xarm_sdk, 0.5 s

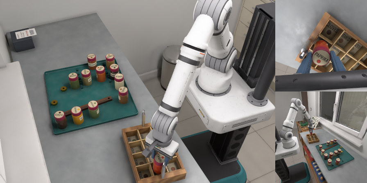R 443 287 116, 0 -1 -100, 59 -80 1, 44. Base. Camera 714 812 1071, -23 -66 -71, -95 32 0
arm.set_servo_cartesian([442.6, 287.2, 115.6, 179.7, 0.1, 36.5])
arm.set_gripper_position(340)
base.move(0.0, 0.0, 0.0)

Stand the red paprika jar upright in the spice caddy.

arm.set_servo_cartesian([443.0, 287.4, 84.8, 180.0, -0.3, 36.5])
arm.set_gripper_position(425)
base.move(0.1, 0.0, 0.0)
